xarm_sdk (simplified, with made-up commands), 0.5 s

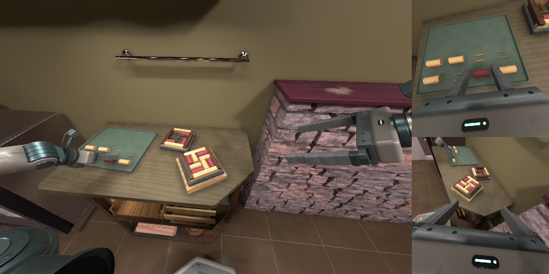R 475 -166 1098, 35 68 -65, 92 -39 8, 128. L 455 604 844, 64 5 -77, 8 -100 0, 62. Base. Camera 135 21 1366, 73 18 -66, 24 -97 0
right.set_servo_cartesian([475.1, -166.3, 1097.6, 173.1, -49.4, 72.1])
right.set_gripper_position(850)
left.set_servo_cartesian([454.7, 603.8, 843.6, 179.8, -40.0, 4.7])
left.set_gripper_position(410)
base.move(0.0, 0.0, 0.0)

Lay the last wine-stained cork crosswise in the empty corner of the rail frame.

right.set_servo_cartesian([475.1, -166.3, 1097.5, 173.1, -49.4, 72.1])
left.set_servo_cartesian([454.1, 603.5, 842.3, 179.9, -40.0, 4.7])
left.set_gripper_position(283)
